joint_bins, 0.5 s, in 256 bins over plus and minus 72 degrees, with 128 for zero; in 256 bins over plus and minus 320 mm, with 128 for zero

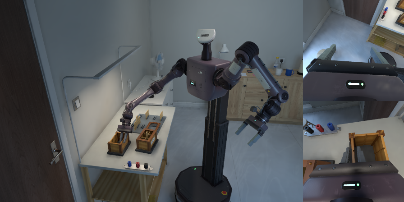R joints 35 35 -41 53 -41 2 -150, 653 -241 90, 54 49 -68, 67 -74 0, 21. L joints 154 32 91 122 75 20 -84, 270 511 377, 65 -21 -73, -38 -92 -8, 110. Torso joints 861. Base. Camera 1186 1094 1055, -47 -78 -41, -84 53 -4

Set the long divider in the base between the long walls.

116 146 143 161 118 121 143 48 128 128 128 128 128 128 128 255 128 128 128 128
